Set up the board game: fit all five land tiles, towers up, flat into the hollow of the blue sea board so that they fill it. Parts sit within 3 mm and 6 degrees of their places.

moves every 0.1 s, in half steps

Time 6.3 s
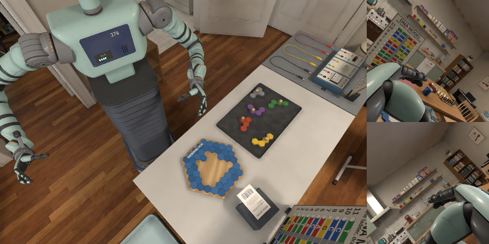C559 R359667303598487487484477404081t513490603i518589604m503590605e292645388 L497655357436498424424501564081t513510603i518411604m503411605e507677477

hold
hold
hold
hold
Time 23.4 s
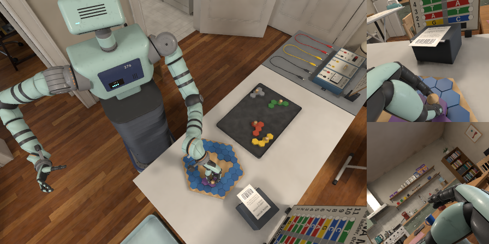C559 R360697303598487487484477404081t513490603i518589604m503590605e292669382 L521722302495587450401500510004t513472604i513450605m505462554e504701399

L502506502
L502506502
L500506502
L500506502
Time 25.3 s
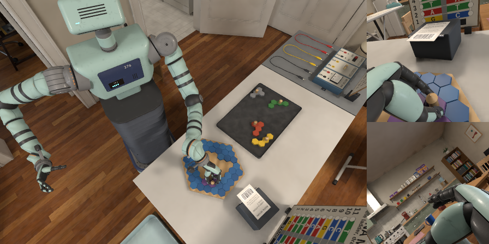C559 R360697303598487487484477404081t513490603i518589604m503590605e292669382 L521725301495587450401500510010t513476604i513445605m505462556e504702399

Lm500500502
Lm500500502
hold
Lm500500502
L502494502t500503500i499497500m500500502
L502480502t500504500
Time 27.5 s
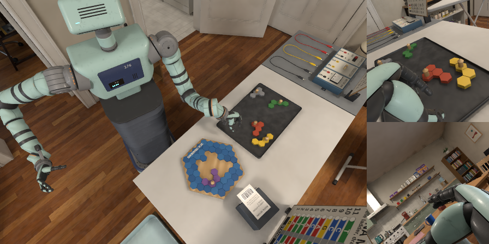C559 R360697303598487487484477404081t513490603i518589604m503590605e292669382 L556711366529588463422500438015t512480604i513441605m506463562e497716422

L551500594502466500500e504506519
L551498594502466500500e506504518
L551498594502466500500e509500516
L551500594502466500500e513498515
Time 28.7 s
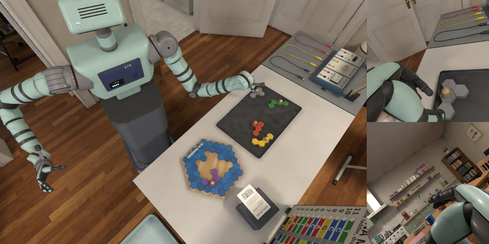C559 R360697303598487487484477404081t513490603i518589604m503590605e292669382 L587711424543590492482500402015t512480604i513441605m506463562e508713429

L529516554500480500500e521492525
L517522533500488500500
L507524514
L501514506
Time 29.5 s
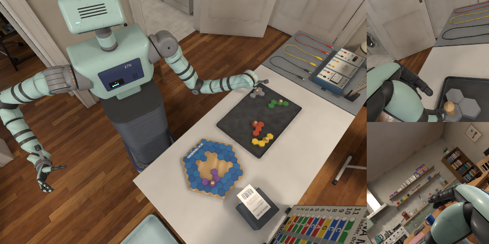C559 R360697303598487487484477404081t513490603i518589604m503590605e292669382 L593718434544590497494499400015t512480604i513441605m506463562e510713434

L513522497502498500500
L515528497
L516530500
L512524501
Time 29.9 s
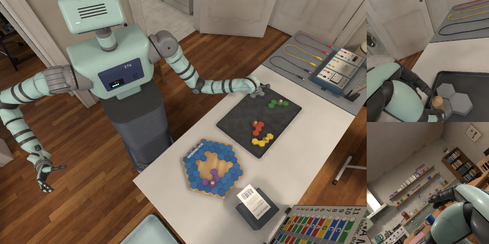C559 R360697303598487487484477404081t513490603i518589604m503590605e292669382 L596725433543590498495501400015t512480604i513441605m506463562e511712435

L508514500
L504506501
hold
hold
Lt500497500i500503500
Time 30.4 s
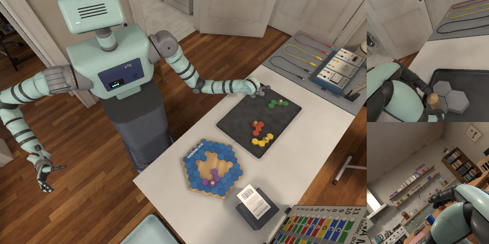C559 R360697303598487487484477404081t513490603i518589604m503590605e292669382 L597726433543590498495500400015t512480604i513441605m506463562e511712435

Lt500495500i500505500
Li500506500
Lt500496500i500506500
Lt500496500i501506500
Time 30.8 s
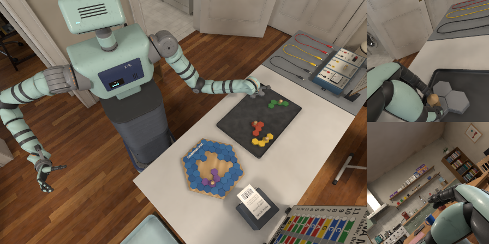C559 R360697303598487487484477404081t513490603i518589604m503590605e292669382 L597726433543590498495500400006t513475604i513448606m506463562e511712435

Lt500496500i501506500
Lt500496500
Lt500498499i500504498
Lt501494498i501508497m500500498
Lm500500497
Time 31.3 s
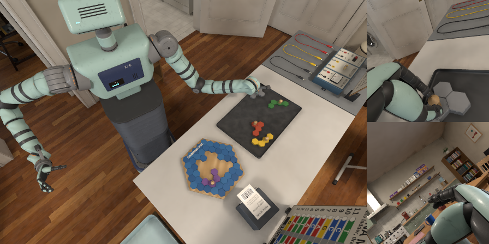C559 R360697303598487487484477404081t513490603i518589604m503590605e292669382 L597726433543590498495500400004t513474604i513451605m506463562e511712435

Lt501492498
L500492502i501507498m500500497
L500484502
L500476502m500500497e508496500
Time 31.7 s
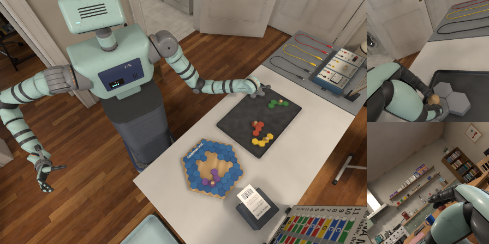C559 R360697303598487487484477404081t513490603i518589604m503590605e292669382 L597725433543590498495500400004t513473604i513451605m506463558e511712435

L500470502
L500466502
L500468502m500500498
L500474502
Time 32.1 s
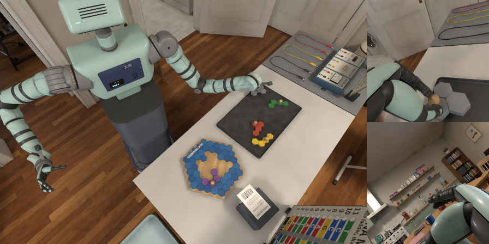C559 R360697303598487487484477404081t513490603i518589604m503590605e292669382 L597719433543590498495500400004t513473604i513451606m506463556e513711433

L500480502
L500490502
L500496502
hold
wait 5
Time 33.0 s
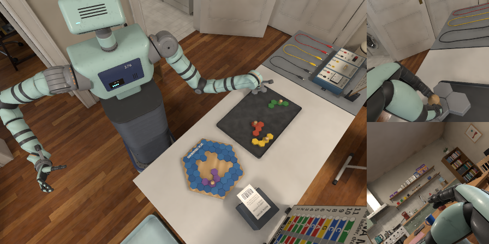C559 R360697303598487487484477404081t513490603i518589604m503590605e292669382 L597716433543590498495500400004t513473604i513451606m506463555e514710432

L495486495500506500500
L491474486500512500500
L485474476500520500500
L480480469500528500500
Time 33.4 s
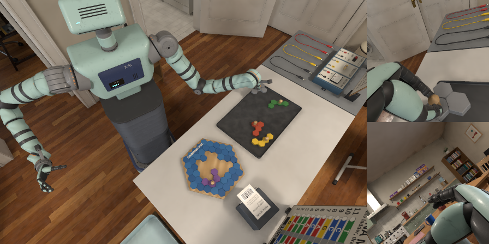C559 R360697303598487487484477404081t513490603i518589604m503590605e292669382 L595713430543590494486500401004t513473604i513451606m506463555e513711432

L478486462500534500500e486512517
L477490458500536500500e485512521
L477492458500536500500e485512519
L475494455498538500500e486510517
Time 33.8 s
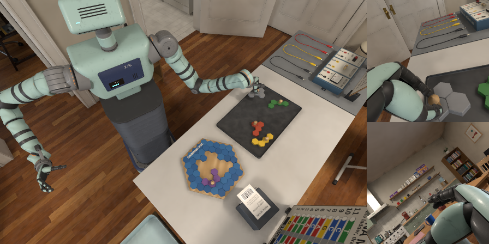C559 R360697303598487487484477404081t513490603i518589604m503590605e292669382 L590710420540590484460501408004t513473604i513451606m506463555e509714436

L475496455498538502500e487508520
L477496456500538500500
L477496456500538500500
L477496458498538502500
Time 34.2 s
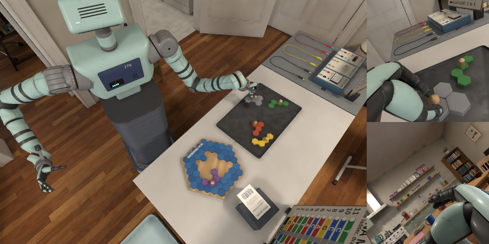C559 R360697303598487487484477404081t513490603i518589604m503590605e292669382 L585710410535590474438502422004t513473604i513451606m506463555e507715440

L477496456498538502500
L477498456498538500500e503500523
L477498458498538500500e506498526
L477498458500538500500e507496522
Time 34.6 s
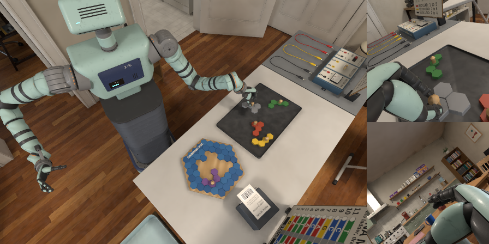C559 R360697303598487487484477404081t513490603i518589604m503590605e292669382 L579710398525590464416501446004t513473604i513451606m506463555e507716445

L477496456500538500500e508494518
L477496456498538502500e511494515
L477496456498538502500e511494515
L477498456498538500500e513492513
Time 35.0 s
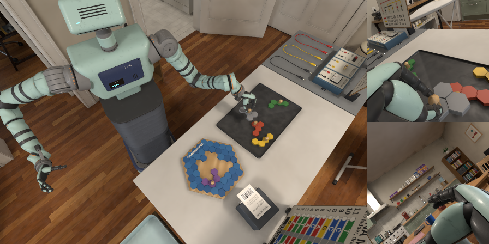C559 R360697303598487487484477404081t513490603i518589604m503590605e292669382 L574710387513590459404501472004t513473604i513451606m506463555e509714448

L480496454498538500500e516490512
L480496454498538502500e517488508
L477496456498538502500
L477496456498536500500
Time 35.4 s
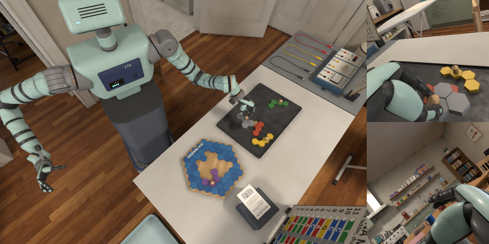C559 R360697303598487487484477404081t513490603i518589604m503590605e292669382 L568710376500590456400501501004t513473604i513451606m506463555e512712450

L480496454498536500500
L480496454500538500500
L478496454500538500500
L478496454498538502500
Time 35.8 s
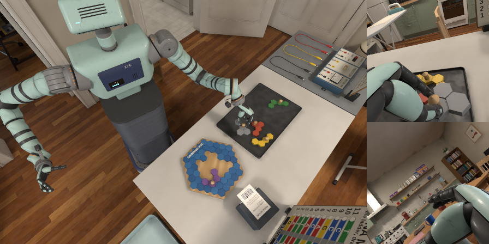C559 R360697303598487487484477404081t513490603i518589604m503590605e292669382 L563710366489590458404501529004t513473604i513451606m506463555e516709448

L480496454498538502500
L480496454498538500500
L478496454498538500500
L478496452498538502500
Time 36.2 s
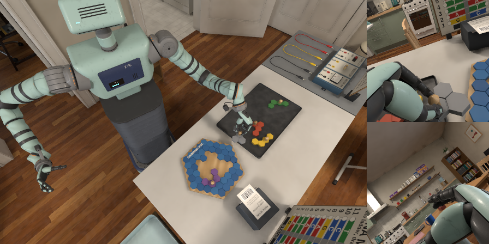C559 R360697303598487487484477404081t513490603i518589604m503590605e292669382 L557710355477590463417502556004t513473604i513451606m506463555e520706444

L480494452500536502500
L478496454500536500500
L478496454498538500500
L478496452498538502500
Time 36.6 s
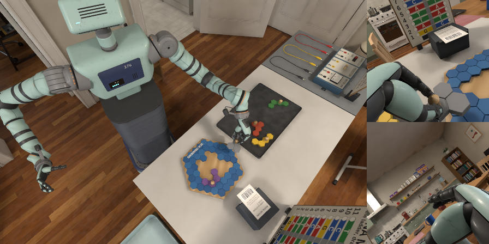C559 R360697303598487487484477404081t513490603i518589604m503590605e292669382 L553710345468590470434501575004t513473604i513451606m506463555e524702436

L478496452500536500500
L476496453500536500500
L476496453498538500500e501482443
L476496453498538500500e498480438
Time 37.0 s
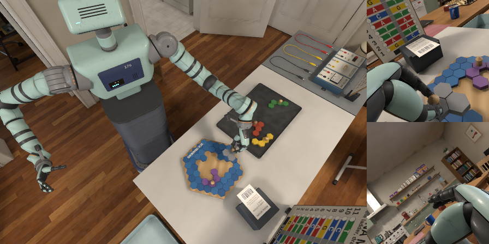C559 R360697303598487487484477404081t513490603i518589604m503590605e292669382 L547710333460590482462501592004t513473604i513451606m506463555e526698424

L476496452500536500500
L476496453500536500500
L477500456498534500500
L480508461498530500500
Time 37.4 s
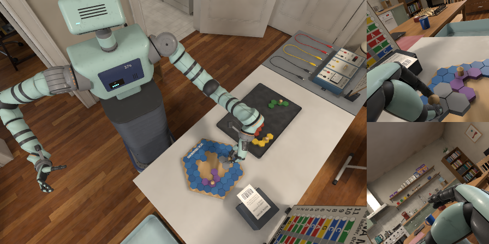C559 R360697303598487487484477404081t513490603i518589604m503590605e292669382 L541711322456590494489501599004t513473604i513451606m506463555e525691410

L484524472500524500500
L490538481500516500500
L494536490
L498526500
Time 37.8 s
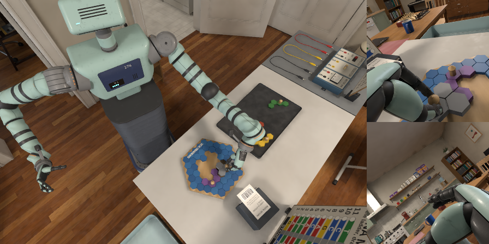C559 R360697303598487487484478404081t513490603i518589604m503590605e292669382 L539718317455589500503502600004t513473604i513451606m506463555e523687402

L499514504
hold
L502496502
hold
hold
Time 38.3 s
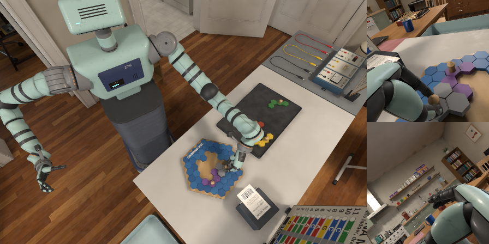C559 R360697303598487487484477404081t513490603i518589604m503590605e292669382 L539720317455589500502502600004t513473604i513451606m506463555e522688402

L501498504500502502500
L503500505499502504500
L503500503499500504500
L502500502501500504500
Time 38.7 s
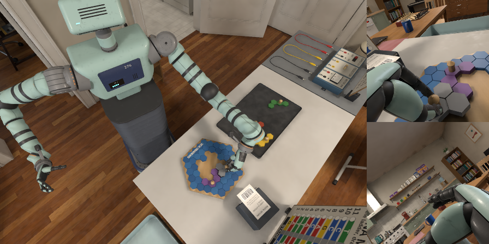C559 R360697303598487487484477404081t513490603i518589604m503590605e292669382 L539721318453588500503502600004t513473604i513451606m506463555e523687402

L501502504
L501504504
L500504502
L500506502
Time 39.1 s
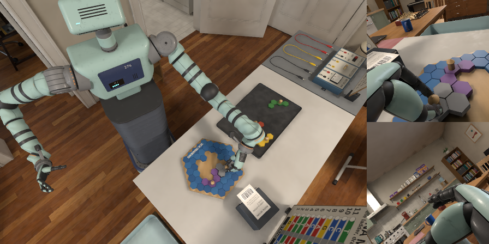C559 R360697303598487487484477404081t513490603i518589604m503590605e292669382 L539722318452588500503501600004t513473604i513451606m506463555e522687401

L500506502
L500506502
L500504502
L500504502
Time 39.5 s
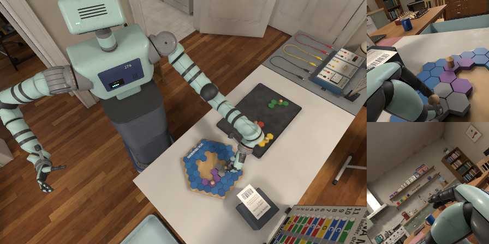C559 R360697303598487487484477404081t513490603i518589604m503590605e292669382 L539724318452588500503501600004t513473604i513451606m506463555e522687401

hold
L499498504
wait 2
Lt500494499i501505499
Lt500498500i500502500
Lt500501500i500499500
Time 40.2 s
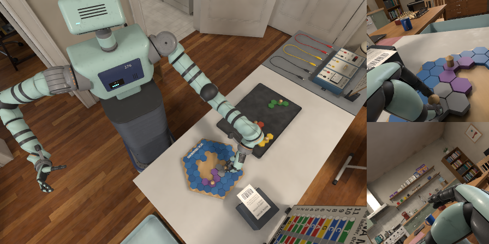C559 R360697303598487487484477404081t513490603i518589604m503590605e292669382 L539724318452588500503501600004t513473605i513450606m506463555e522688401

Lt500501500
Lt500502499i500498499
Lt500503500i500498500
Lt500504500i499496500
Lt500502500i499496500m500500502
Li500497500m500500504
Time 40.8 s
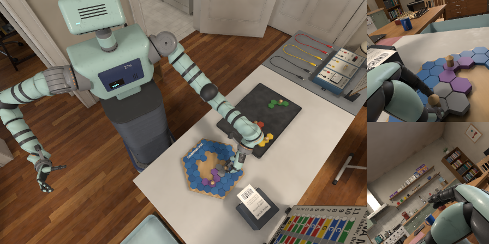C559 R360697303598487487484477404081t513490603i518589604m503590605e292669382 L539724318452588500503501600011t513478604i513445606m506463556e522688401

hold
Lm500499503
Lm499499503
Lm499500502
Lm500500502
hold
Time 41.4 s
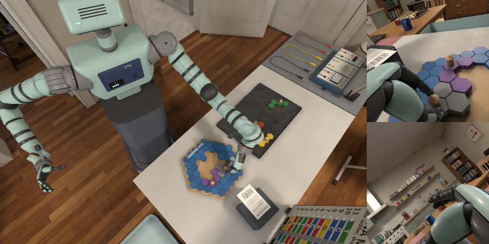C559 R360697303598487487484477404081t513490603i518589604m503590605e292669382 L539724318452588500503501600011t513477604i513444606m505463561e522688401

L502494502t500502500i500497500m500500501
L502480502t500503500
L501462504m500501501
L510452519500492502500t500501500
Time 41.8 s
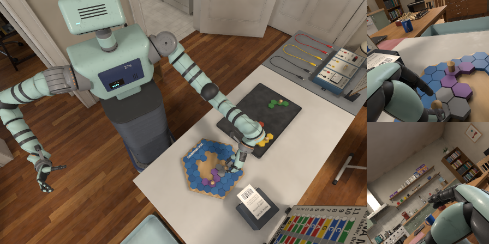C559 R360697303598487487484478404081t513490603i518589604m503590605e292669382 L539719318452588500502501600015t513480604i513442606m505463562e523687401

L521450534499482504500
L532462548499474504500
L540476560499468504500
L545486566499466506500
